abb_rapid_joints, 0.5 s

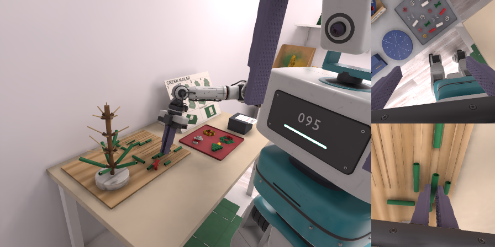R joints 118 132 -121 117 -97 76 -38, 251 -506 54, 29 18 -94, -45 89 3, 11. L joints 158 22 -118 82 150 -104 52, 352 122 502, 0 0 -100, 0 -100 0, 128. Torso joints 376. Base. Camera 544 249 581, -41 -80 -43, -91 42 8
T_ROB_R: MoveAbsJ [118.2,132.0,-120.6,117.3,-96.6,76.0,-37.7], vmax, fine, tool0;
T_ROB_R: g_MoveTo 11.1;
T_ROB_L: MoveAbsJ [158.4,21.9,-118.2,82.3,149.8,-104.2,51.7], vmax, fine, tool0;
T_ROB_L: g_MoveTo 128.0;
Set_torso [375.8];
Set_base [0.0,0.0,0.0];

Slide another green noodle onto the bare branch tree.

T_ROB_R: MoveAbsJ [123.9,108.6,-117.1,101.3,-68.5,91.3,5.4], vmax, fine, tool0;
T_ROB_R: g_MoveTo 0.2;
T_ROB_L: MoveAbsJ [158.4,22.0,-118.2,82.5,149.8,-104.1,51.7], vmax, fine, tool0;
Set_torso [376.9];
